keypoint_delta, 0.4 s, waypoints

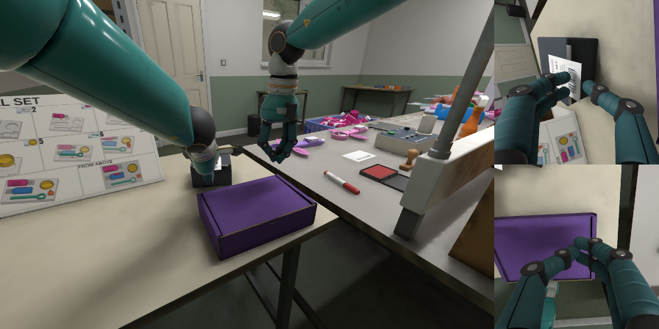R 68 187 450, -3 100 6, 90 0 45, 0, tips 0 -4 144, 12 4 146, -12 5 146. L -100 237 492, -6 65 76, 6 76 -65, 16, tips 0 17 146, 12 -16 146, -12 -16 147. Base. Head -20 25. Camera 324, 0 42 91, 100 0 0

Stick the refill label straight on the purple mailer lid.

R500500499499499502499499502t500501499i500500499m500500500 L499517501497477524499479512m500500500 B500501500
